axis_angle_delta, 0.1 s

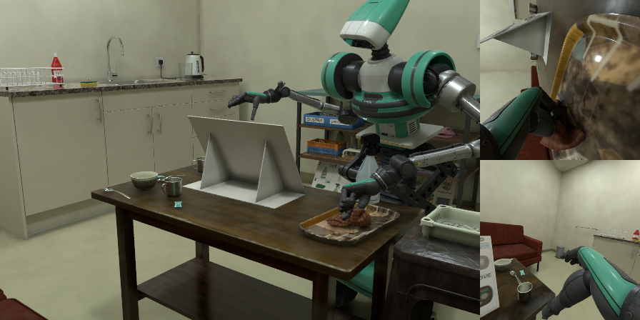R 397 -516 864, 71 13 -69, 61 -61 51, 96, tips 15 -12 123, 21 106 124, 4 106 125, -12 107 122, -28 104 102. L 542 301 636, 63 23 -74, -34 94 1, 0, tips 0 -53 116, 20 -33 116, 6 -46 63, -10 -43 56, -22 -41 51. Base. Camera 1430 1182 1092, -50 -84 -22, -86 52 0

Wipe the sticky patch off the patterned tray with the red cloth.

right position: 0.0 0.0 0.0; thumb: 0.0 0.0 0.0; index: 0.0 0.0 0.0; middle: 0.0 0.0 0.0; ring: 0.0 0.0 0.0
left position: 2.8 0.2 -0.1; rotation: 1.00 0.06 0.02 0.1; thumb: 1.7 -1.8 -0.8; index: 0.2 1.0 -0.8; middle: 0.0 0.1 0.1; ring: 0.0 0.0 0.0; little: 0.0 0.0 0.0
base: 0.0 0.0 0.0
